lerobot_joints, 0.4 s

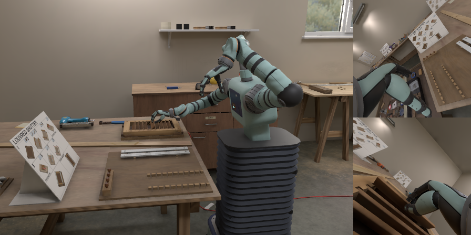R joints 15 64 -23 117 -7 -46 99, 554 -329 871, 68 4 -74, 74 -7 67, 1, tips 13 32 104, 19 45 105, 5 47 105. L joints 148 117 -88 127 146 -131 104, 342 374 1200, 0 0 -100, -94 -34 1, 81, tips 13 10 103, 18 -89 104, 3 -90 105. Torso joints 198. Base. Camera 630 1552 1441, -11 -95 -28, -99 12 0
{"right_j1.pos": 14.9, "right_j2.pos": 64.3, "right_j3.pos": -23.4, "right_j4.pos": 117.4, "right_j5.pos": -7.3, "right_j6.pos": -46.5, "right_j7.pos": 99.3, "right_grip.pos": 2, "right_thumb_x.pos": 12.6, "right_thumb_y.pos": 31.9, "right_thumb_z.pos": 104.4, "right_index_x.pos": 19.1, "right_index_y.pos": 45.4, "right_index_z.pos": 105.2, "right_middle_x.pos": 5.2, "right_middle_y.pos": 46.5, "right_middle_z.pos": 104.9, "left_j1.pos": 148.5, "left_j2.pos": 116.9, "left_j3.pos": -87.9, "left_j4.pos": 127.1, "left_j5.pos": 146.1, "left_j6.pos": -130.9, "left_j7.pos": 104.4, "left_grip.pos": 100, "left_thumb_x.pos": 12.7, "left_thumb_y.pos": 10.3, "left_thumb_z.pos": 103.3, "left_index_x.pos": 17.8, "left_index_y.pos": -89.1, "left_index_z.pos": 104.3, "left_middle_x.pos": 3.4, "left_middle_y.pos": -89.5, "left_middle_z.pos": 105.2, "t1.pos": 198.2, "forward.pos": 0.0, "left.pos": 0.0, "turn_left.pos": 0.0}

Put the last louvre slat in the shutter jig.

{"right_j1.pos": 16.3, "right_j2.pos": 62.2, "right_j3.pos": -24.7, "right_j4.pos": 114.3, "right_j5.pos": -9.7, "right_j6.pos": -44.4, "right_j7.pos": 98.5, "right_grip.pos": 0, "right_thumb_x.pos": 15.2, "right_thumb_y.pos": 43.2, "right_thumb_z.pos": 100.4, "right_index_x.pos": 17.9, "right_index_y.pos": 38.6, "right_index_z.pos": 102.4, "right_middle_x.pos": 4.5, "right_middle_y.pos": 41.9, "right_middle_z.pos": 102.8, "left_j1.pos": 148.5, "left_j2.pos": 116.9, "left_j3.pos": -87.9, "left_j4.pos": 127.0, "left_j5.pos": 146.0, "left_j6.pos": -130.9, "left_j7.pos": 104.3, "left_grip.pos": 100, "left_thumb_x.pos": 12.7, "left_thumb_y.pos": 10.3, "left_thumb_z.pos": 103.3, "left_index_x.pos": 17.8, "left_index_y.pos": -89.1, "left_index_z.pos": 104.3, "left_middle_x.pos": 3.4, "left_middle_y.pos": -89.5, "left_middle_z.pos": 105.2, "t1.pos": 198.2, "forward.pos": 0.0, "left.pos": -0.1, "turn_left.pos": 0.0}
